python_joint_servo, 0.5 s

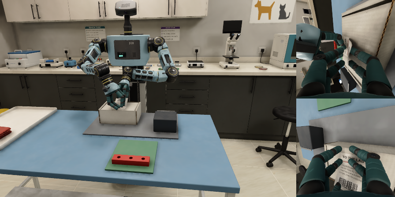R joints 64 7 -62 58 68 -70 133, 599 46 118, 17 44 -88, 1 -90 -45, 16, tips 19 -16 131, 19 16 131, -19 14 130, -19 -16 131. L joints 40 26 -73 114 -12 -83 75, 518 37 135, 87 -2 -50, -50 1 -87, 11, tips 18 16 131, 19 -11 130, -19 -9 130, -19 14 130. Torso joints 741. Base. Camera 1592 322 514, -94 -11 -33, -11 99 -2
right.servo_j([1.120, 0.116, -1.082, 1.010, 1.185, -1.217, 2.320])
right.gripper.move(0.016)
right.move_thumb(0.019, -0.016, 0.131)
right.move_index(0.019, 0.016, 0.131)
right.move_middle(-0.019, 0.014, 0.130)
right.move_ring(-0.019, -0.016, 0.131)
left.servo_j([0.696, 0.453, -1.277, 1.994, -0.210, -1.453, 1.313])
left.gripper.move(0.011)
left.move_thumb(0.018, 0.016, 0.131)
left.move_index(0.019, -0.011, 0.130)
left.move_middle(-0.019, -0.009, 0.130)
left.move_ring(-0.019, 0.014, 0.130)
torso.move(0.741)
base.move(0.000, 0.000, 0.000)

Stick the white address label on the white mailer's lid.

right.servo_j([1.111, 0.119, -1.088, 1.012, 1.176, -1.207, 2.317])
right.move_middle(-0.019, 0.047, 0.134)
right.move_ring(-0.019, -0.016, 0.132)
left.servo_j([0.683, 0.462, -1.279, 2.048, -0.221, -1.495, 1.308])
left.gripper.move(0.013)
left.move_thumb(0.018, 0.017, 0.131)
left.move_index(0.019, -0.012, 0.130)
left.move_middle(-0.019, -0.010, 0.130)
left.move_ring(-0.019, 0.015, 0.131)
